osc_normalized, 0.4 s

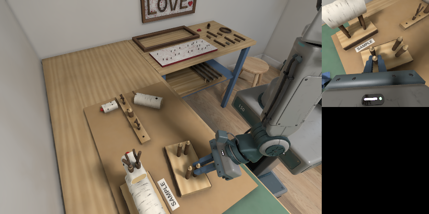R 467 105 97, 64 -20 -74, -31 -95 -1, 13. Camera 656 283 619, -23 -65 -72, -94 33 1

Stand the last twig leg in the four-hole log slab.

[0.000, 0.000, 0.000, -0.002, -0.004, 0.000, 0.49]
